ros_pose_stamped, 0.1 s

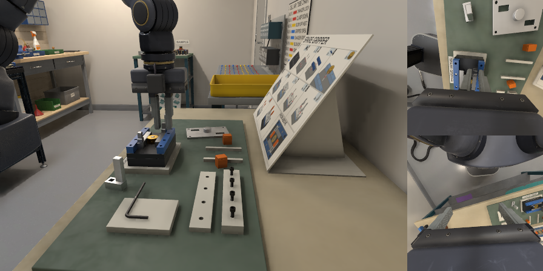R 273 -121 320, 0 0 -100, 0 100 0, 110. L 433 293 83, 0 0 -100, 97 23 0, 15. Base. Camera 693 -208 266, -29 89 -36, 95 31 -1
right_pose: {position: {x: 0.2734, y: -0.1206, z: 0.3202}, orientation: {x: 0.000, y: -1.000, z: 0.000, w: 0.001}}
right_gripper: {position: 0.1100}
left_pose: {position: {x: 0.4327, y: 0.2933, z: 0.0832}, orientation: {x: 0.621, y: 0.784, z: 0.000, w: 0.002}}
left_gripper: {position: 0.0152}
base: {forward: 0.0000, left: 0.0000, turn_left: 0.000}

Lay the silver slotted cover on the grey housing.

right_pose: {position: {x: 0.2734, y: -0.1206, z: 0.3202}, orientation: {x: 0.000, y: -1.000, z: 0.001, w: 0.000}}
left_pose: {position: {x: 0.4332, y: 0.2927, z: 0.0904}, orientation: {x: 0.621, y: 0.784, z: 0.000, w: 0.002}}
left_gripper: {position: 0.0222}
base: {forward: -0.0002, left: 0.0002, turn_left: 0.000}
